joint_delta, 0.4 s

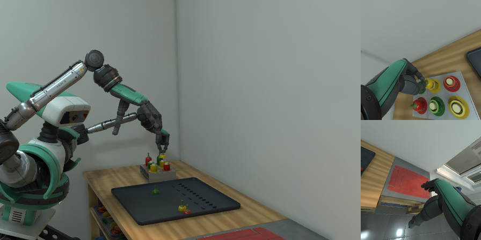R joints 22 119 34 92 114 -89 17, 458 -382 392, 0 0 -100, 100 0 0, 96, tips 15 -12 123, 21 106 124, 4 106 125, -13 107 122, -28 104 102. L joints 106 94 -74 94 70 -75 36, 512 586 133, 0 0 -100, -82 -57 0, 0, tips 15 -37 124, 16 -55 126, 6 -44 68, -10 -41 61, -22 -40 55. Torso joints 130. Base. Camera 551 -1578 579, 3 99 -13, 100 -3 -3

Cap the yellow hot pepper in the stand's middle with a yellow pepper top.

R501500500500500500500500 L493521492525493532523500t500496499i501504499m500500500r500500500l500500500 B500500500
